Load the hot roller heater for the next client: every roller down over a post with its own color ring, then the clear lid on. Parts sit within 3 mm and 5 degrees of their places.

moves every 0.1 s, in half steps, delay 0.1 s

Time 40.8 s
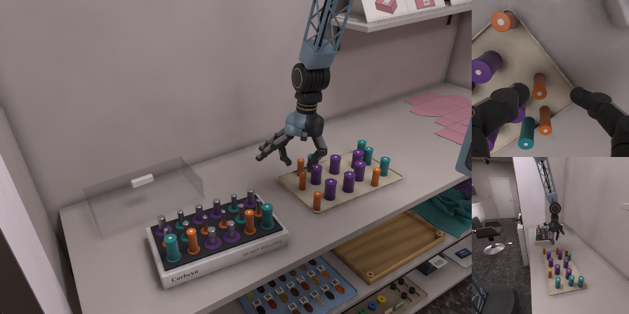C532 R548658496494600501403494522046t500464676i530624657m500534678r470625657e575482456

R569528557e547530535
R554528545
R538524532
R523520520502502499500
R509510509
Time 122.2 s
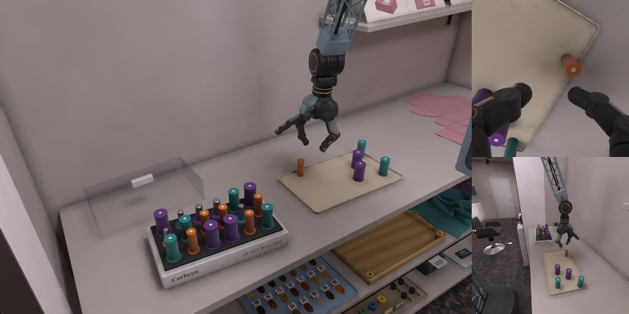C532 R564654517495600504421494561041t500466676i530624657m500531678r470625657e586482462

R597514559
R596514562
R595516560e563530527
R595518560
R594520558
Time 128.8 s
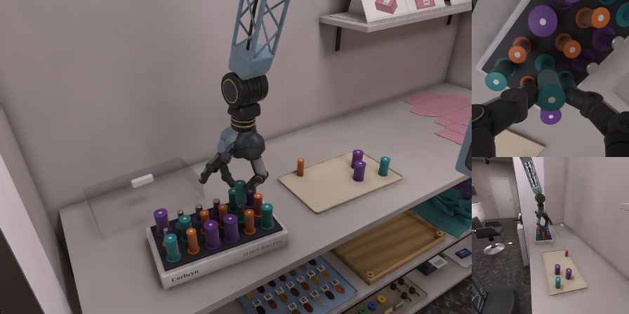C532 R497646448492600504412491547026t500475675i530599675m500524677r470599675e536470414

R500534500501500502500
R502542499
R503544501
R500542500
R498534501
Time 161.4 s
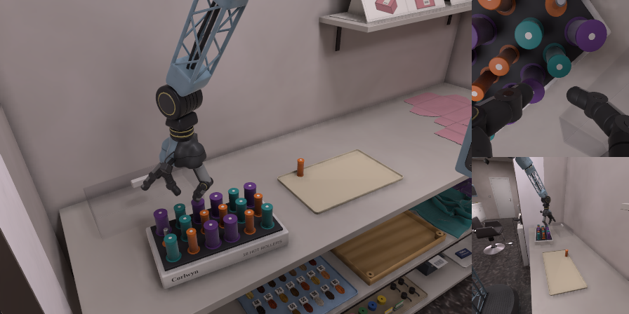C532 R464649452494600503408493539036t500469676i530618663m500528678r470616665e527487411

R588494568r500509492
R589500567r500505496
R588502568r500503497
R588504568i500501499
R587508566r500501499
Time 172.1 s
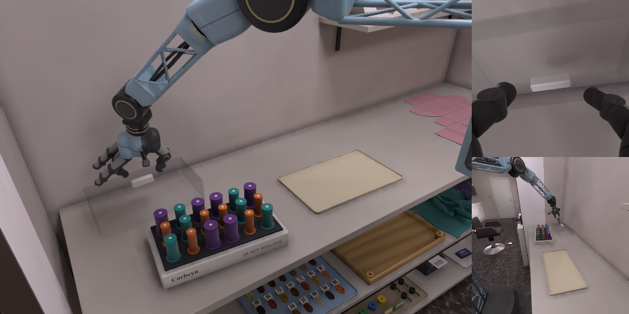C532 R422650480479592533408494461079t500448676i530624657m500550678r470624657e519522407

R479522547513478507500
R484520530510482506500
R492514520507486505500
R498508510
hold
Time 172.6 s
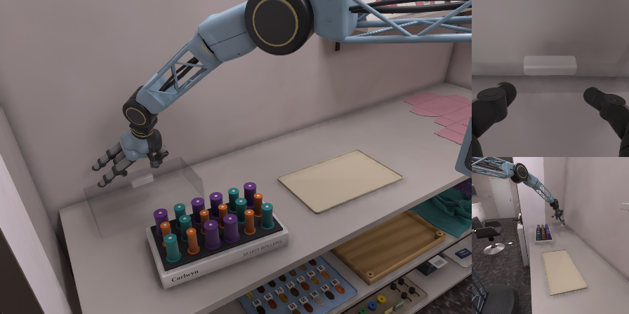C532 R418654488471588536415494447079t500448676i530624657m500550678r470624657e522530412

hold
hold
R499512494
R499524489
R500530491
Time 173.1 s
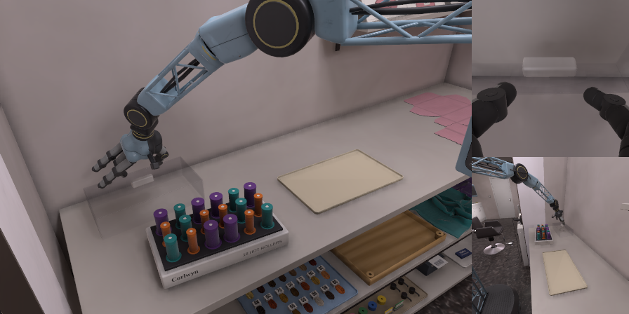C532 R418657487471588536415493448079t500448676i530624657m500550678r470624657e521532411

R501526497
R503524501
R503522501t500502500m500498500
R502518499t500505500m500495500
R500508500
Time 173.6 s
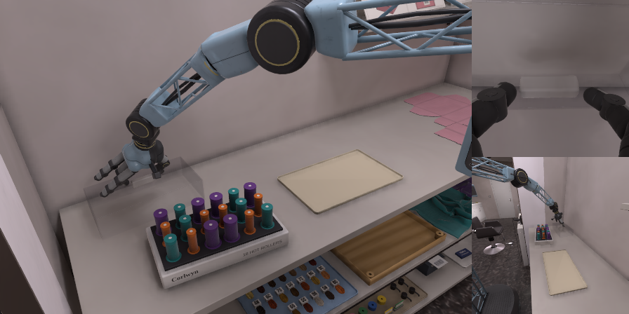C532 R418663486471588536415493448076t500449676i530624657m500549678r470624657e522539411

Rt500505500m500495500
R500502500t500505500m500495500
Rt500505500m500495500
Rt500500499m500495500
Rt500504499i500499501m500493499
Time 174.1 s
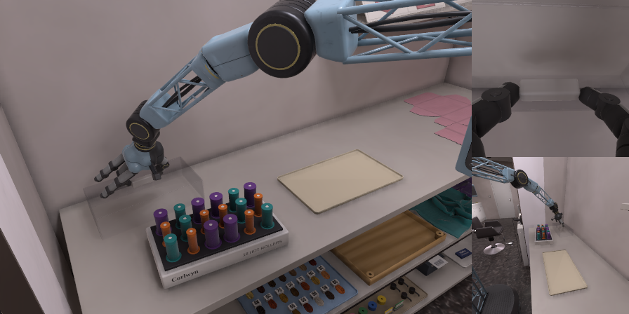C532 R418663487471588537415493448067t500453676i530624657m500543678r470624657e522540411

R502498499t500514498i500496503m500479496r500496504
R502488499t500523496i500494505m500467491r500493506
R502476499t500525495i500492506m500464489r500493506
R500456500t500526494i500492506m500463488r500492506
R505444497500502500500i500492506r500492506
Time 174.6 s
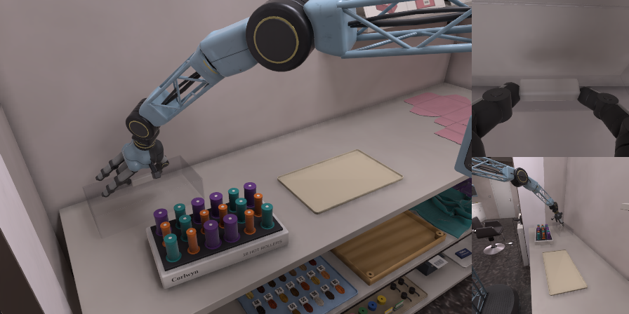C532 R418659486470588537415493448063t500455676i530616663m500541678r470617664e521534411

R513430489500504500500i500492505r500492506
R523424479i500492505r500492505e485392474
R538424470500504500500i500492505r500492505e488378463
R551430459e493378459
R561436452499504498500i500494504r500494503
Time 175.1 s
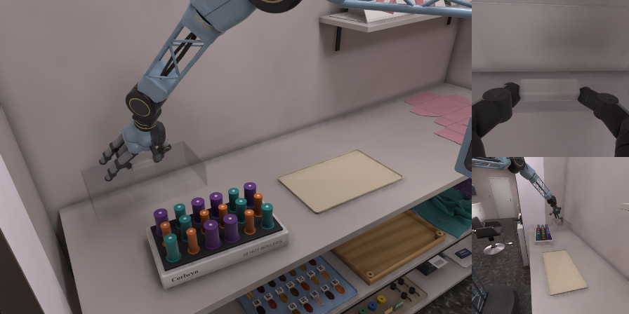C532 R425641480470588538414492450063t500455676i530605670m500541678r470605671e519505404

R567446446499504498500i500493504r500495503
R572454442499504498500
R575462440501504497500i500493504r500496502
R579470438501506497500
R580476436
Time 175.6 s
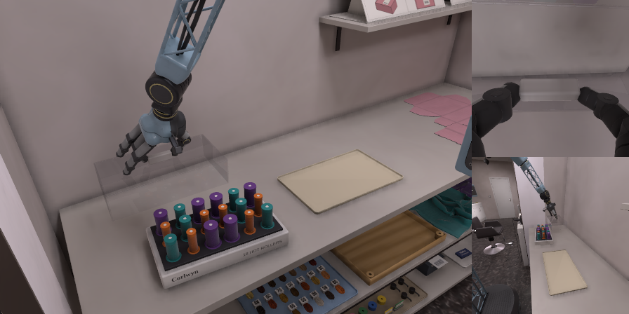C532 R445629465472588539412492453063t500455676i530597676m500541678r470599675e520479389

R580482436499504498500i500498501r500498501
R581486437499504498500
R579492438498506496500
R574494438
R566500445499504498500
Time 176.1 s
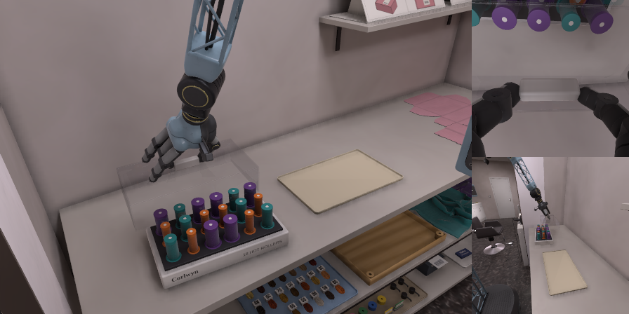C532 R466626449474588539410493457063t500455676i530595676m500541678r470597676e523466375

R561504452499504498500
R548508462499504498500
R537508470502504499500
R524508481
R516506487499502498500
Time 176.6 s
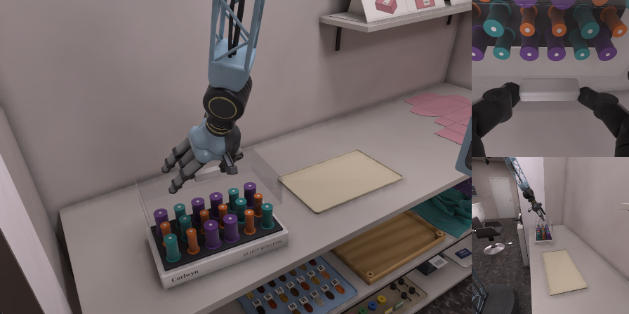C532 R478628440475588541409493459063t500455676i530595676m500541678r470597676e522464365

R509504496499502498500
hold
R499498498
hold
hold
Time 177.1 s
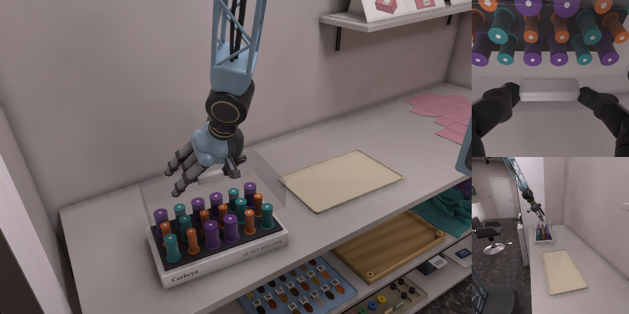C532 R479629439476588541409493460063t500455676i530595676m500541678r470597676e522464365

R501510502
R499526503500498500500
R498542501
R500552500
R502554499
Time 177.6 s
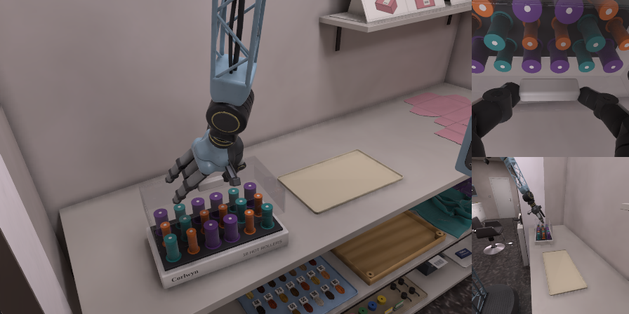C532 R478637439476588540409494459063t500455676i530595676m500541678r470597676e518472366

R502550499
R502540499501498502500
R502528499
R501520497
R499516498
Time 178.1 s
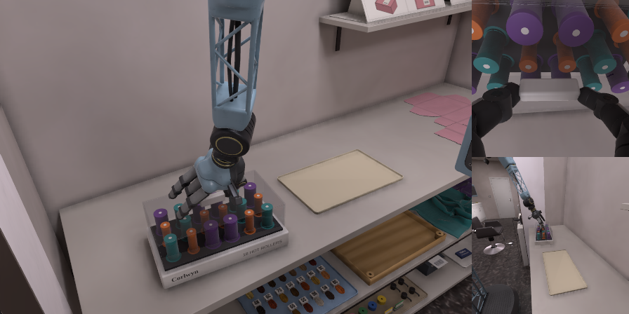C532 R478648439475588540409493459063t500455676i530595676m500541678r470597676e515481366

R502514499
R502514499
R500508500
R500502500
hold
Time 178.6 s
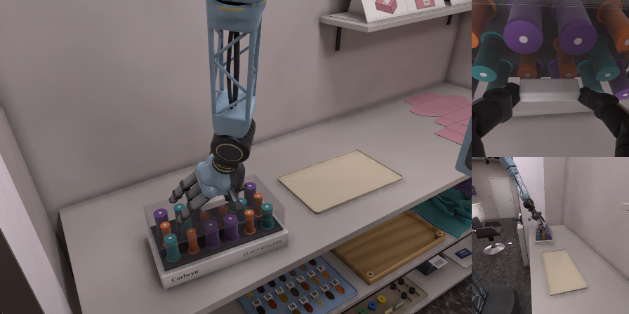C532 R478650439475588541409493459063t500455676i530595676m500542678r470597676e514484366

hold
Rt500514498m500478496
Rt500501500m500498500
R500500500t500499500m500501500
hold
Rt500499500
Rm500501500
R500498500t500496500m500504500
R500494500t500492500i500515492m500509500r500514492
R502482499t500490500i500517491r500517490
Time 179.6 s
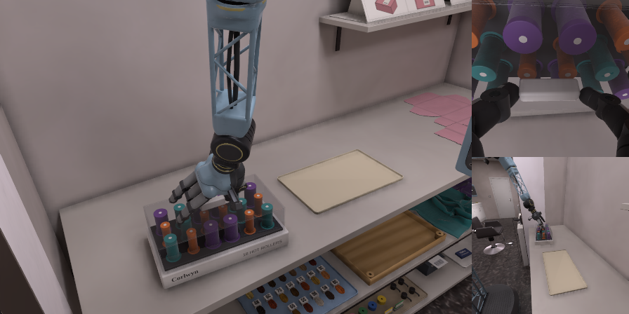C532 R478650439475588540409493459071t500451676i530595676m500546678r470597676e514483366

R504464500t500494500i500521487r500516490
R506442499t500498500i500515489m500502500r500514490
R511428495i500512490r500512490
R513424491t500501500i500508493r500510492
R518430491i500505496
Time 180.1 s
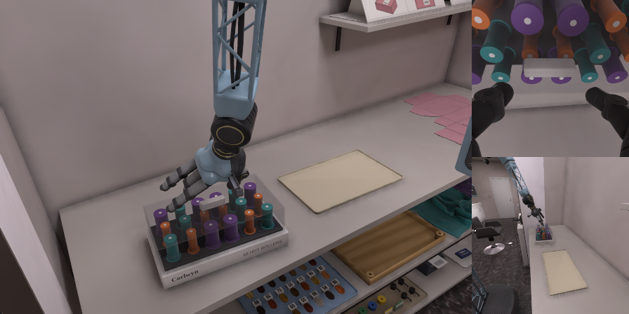C532 R480636438475588540409493458085t500444676i530620660m500553678r470620661e520469365

R517446494i500503498
R513464496
R505482497
hold
hold
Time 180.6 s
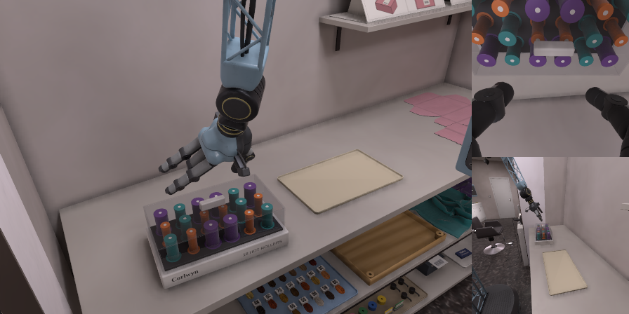C532 R483626437475588540409493458084t500445676i530625657m500553678r470625657e524461363

hold
hold
hold
hold
hold
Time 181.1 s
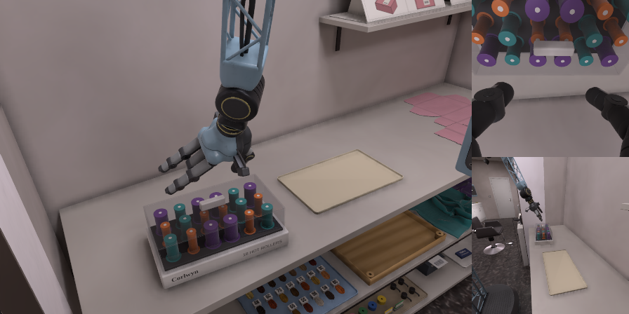C532 R483626437475588540409493459084t500445676i530625657m500553678r470625657e524461363

hold
hold
hold
hold
hold
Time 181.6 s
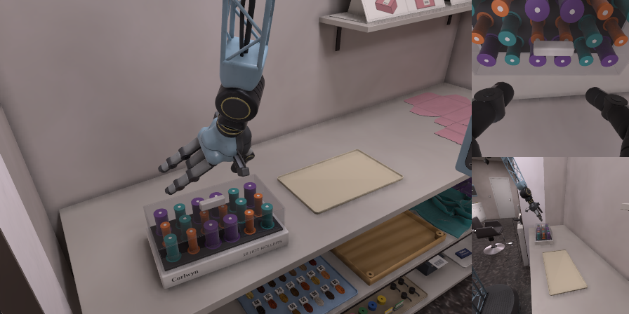C532 R483626437475588540409493459084t500445676i530625657m500553678r470625657e524461363

done
